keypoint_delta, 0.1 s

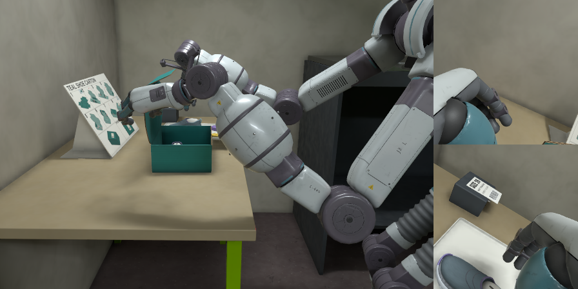R -122 291 1561, 0 100 2, 10 -2 100, 78, tips 21 9 153, 30 107 155, 6 107 155. L -208 213 988, -35 57 74, 91 0 42, 44, tips 22 -26 153, 30 -90 155, 5 -91 155. Base. Camera 1217, 0 29 96, 100 -1 0

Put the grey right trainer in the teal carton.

R495515521487500506516500491t500500500i500500500m500500500 L500500500504500502496500498t500500500m501500500 B500500500
